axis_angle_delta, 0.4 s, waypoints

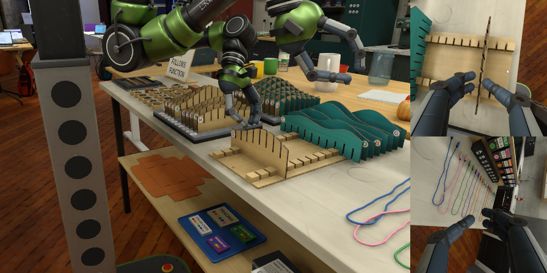R 336 -489 286, 57 -58 -59, 41 -42 81, 12, tips 0 -15 145, 12 14 147, -12 14 147. L 312 -202 110, 22 -36 -91, -97 -20 -16, 12, tips 0 15 145, 12 -14 147, -12 -14 146. Base. Camera -100 -905 381, 35 86 -36, 92 -38 -1

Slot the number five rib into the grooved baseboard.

right position: 0.0 0.0 0.0; rotation: -0.82 -0.58 0.02 0.1; gripper: 1.3; thumb: 0.0 0.0 0.0; index: 0.0 0.1 0.0; middle: 0.0 0.1 0.0
left position: 0.0 0.0 -1.9; rotation: 0.08 -0.66 -0.75 0.7; gripper: 1.1; thumb: 0.0 -0.1 0.0; index: 0.0 0.0 0.0; middle: 0.0 0.1 0.0
base: 0.0 0.0 0.0
